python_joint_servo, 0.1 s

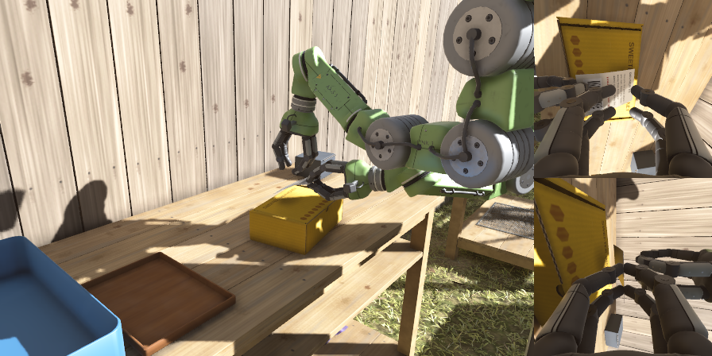R joints -57 -29 19 112 -49 -70 88, 454 2 145, 98 3 -21, 21 1 98, 0, tips 18 -4 146, 18 7 146, -18 7 146, -18 -5 146. L joints -26 -4 75 49 53 -145 -96, 520 4 176, 17 1 -99, 98 3 17, 20, tips 19 18 146, 18 -18 147, -18 -18 147, -18 18 146. Torso joints 703. Base. Camera 30 887 480, 51 -80 -32, -84 -54 0
right.servo_j([-0.989, -0.503, 0.330, 1.954, -0.851, -1.228, 1.529])
right.gripper.move(0.000)
right.move_thumb(0.018, -0.004, 0.146)
right.move_index(0.018, 0.007, 0.146)
right.move_middle(-0.018, 0.007, 0.146)
right.move_ring(-0.018, -0.005, 0.146)
left.servo_j([-0.458, -0.071, 1.316, 0.853, 0.921, -2.531, -1.683])
left.gripper.move(0.020)
left.move_thumb(0.019, 0.018, 0.146)
left.move_index(0.018, -0.018, 0.147)
left.move_middle(-0.018, -0.018, 0.147)
left.move_ring(-0.018, 0.018, 0.146)
torso.move(0.703)
base.move(0.000, 0.000, 0.000)

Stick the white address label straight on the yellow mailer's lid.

right.servo_j([-0.989, -0.507, 0.333, 1.934, -0.864, -1.219, 1.548])
right.move_thumb(0.018, 0.007, 0.141)
right.move_index(0.018, -0.010, 0.138)
right.move_middle(-0.018, -0.008, 0.138)
right.move_ring(-0.018, 0.010, 0.138)
left.servo_j([-0.450, -0.047, 1.276, 0.859, 0.949, -2.550, -1.670])
left.gripper.move(0.021)
left.move_index(0.018, -0.019, 0.147)
left.move_middle(-0.018, -0.019, 0.147)
left.move_ring(-0.018, 0.019, 0.147)
